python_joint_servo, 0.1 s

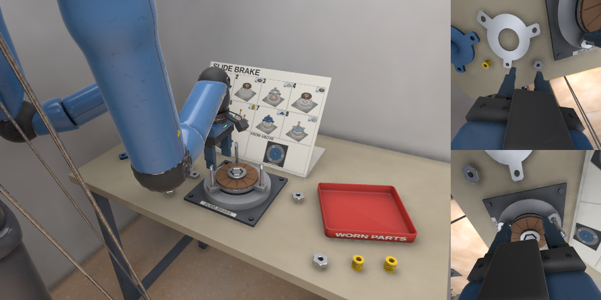R joints -24 4 98 0 -102 -73, 429 -58 93, 0 0 -100, 99 13 0, 67. L joints -29 -8 116 0 -108 6, 345 71 121, 0 1 -100, -38 -92 0, 41. Torso joints 830. Base. Camera -140 -574 586, 65 56 -52, 63 -77 -4
right.servo_j([-0.424, 0.076, 1.710, 0.001, -1.783, -1.278])
right.gripper.move(0.067)
left.servo_j([-0.503, -0.134, 2.023, -0.005, -1.891, 0.108])
left.gripper.move(0.041)
torso.move(0.830)
base.move(0.000, 0.000, 0.000)

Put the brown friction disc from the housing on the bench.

right.servo_j([-0.313, 0.050, 1.726, -0.006, -1.775, -1.390])
left.servo_j([-0.496, -0.128, 2.052, 0.001, -1.926, 0.104])
